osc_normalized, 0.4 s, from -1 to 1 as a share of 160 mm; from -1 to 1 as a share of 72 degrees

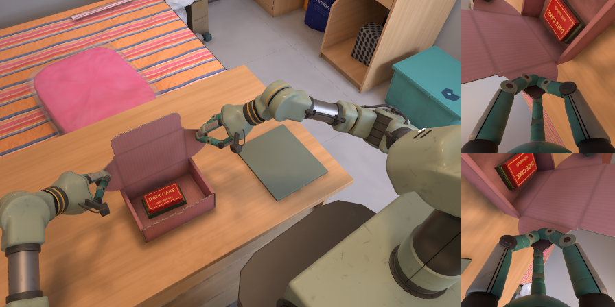R 584 -52 161, 50 61 -61, 73 8 68, 0, tips 0 -4 145, 8 2 147, -10 6 147. L 609 218 161, 39 -68 -62, -71 21 -67, 0, tips 0 5 146, 8 -2 147, -9 -6 147. Base. Camera 28 287 943, 48 -37 -80, -59 -80 2

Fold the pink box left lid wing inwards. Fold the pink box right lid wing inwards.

[-0.074, 0.069, 0.002, 0.004, 0.006, -0.234, 0.92, 0.000, 0.000, 0.000, 0.000, 0.000, 0.000, 0.000, 0.000, 0.000, -0.085, -0.054, -0.001, -0.007, 0.012, 0.231, 0.90, 0.000, 0.000, 0.000, 0.000, 0.000, 0.000, 0.000, 0.006, 0.000, 0.000, 0.000, 0.000]
